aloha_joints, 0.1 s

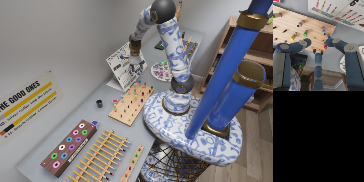R joints -10 21 -37 123 19 42 63, 407 -141 178, 1 0 -100, -22 -98 0, 37, tips 0 -27 147, 23 14 147, -23 13 147. Torso joints 580. Base. Camera 10 593 822, 33 -63 -70, -88 -47 2
[-0.177, 0.361, -0.649, 2.138, 0.330, 0.726, 1.101, 0.26, 0.000, -0.027, 0.147, 0.023, 0.014, 0.147, -0.023, 0.013, 0.147, 0.580, 0.000, 0.000, 0.000]

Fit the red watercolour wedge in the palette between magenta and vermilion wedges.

[-0.356, 0.328, -0.644, 2.159, 0.296, 0.735, 1.329, 0.26, 0.000, -0.027, 0.147, 0.023, 0.014, 0.147, -0.022, 0.012, 0.147, 0.580, 0.000, 0.000, 0.000]
